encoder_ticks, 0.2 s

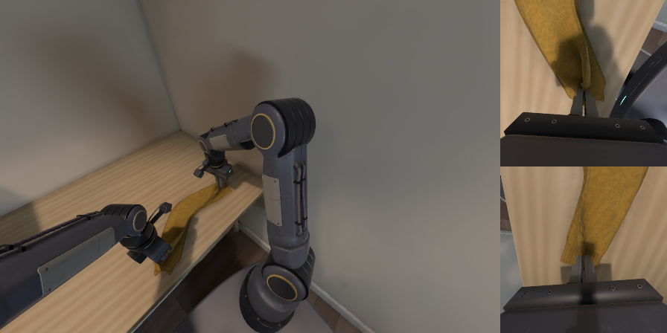R joints -19 25 -24 99 -12 57 72, 458 -246 166, 0 0 -100, 93 36 0, 3. L joints -49 25 -18 116 -12 52 152, 338 46 167, 0 0 -100, -93 -36 0, 3. Torso joints 353. Base. Head -40 45. Camera 34 -53 723, 54 -45 -71, -64 -77 0
1835,2335,1777,3179,1910,2695,2872,3,1487,2327,1847,3371,1909,2637,3779,3,353,0,0,2048,1592,2561

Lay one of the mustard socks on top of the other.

1835,2328,1776,3187,1908,2693,2871,43,1487,2328,1847,3372,1909,2637,3779,43,353,0,0,2048,1593,2561
